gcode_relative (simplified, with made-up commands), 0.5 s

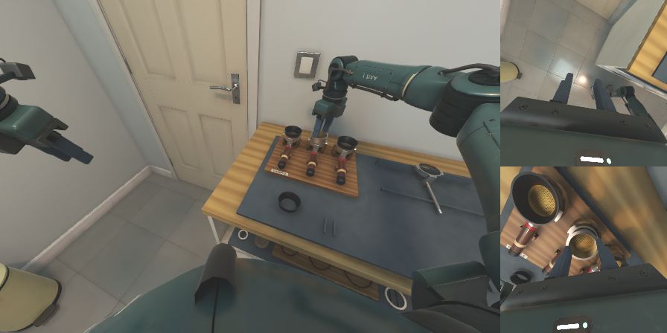R 606 -350 115, 0 0 -100, 46 -89 0, 46. L 428 319 226, 29 -9 -95, -30 -95 0, 39. Base. Camera 110 -12 457, 71 -10 -70, -14 -99 0

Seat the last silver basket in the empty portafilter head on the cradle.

T1 G91 G1 X0.0 Y0.4 Z-11.8 A-0.1 B-0.2 C0.0 S46.1
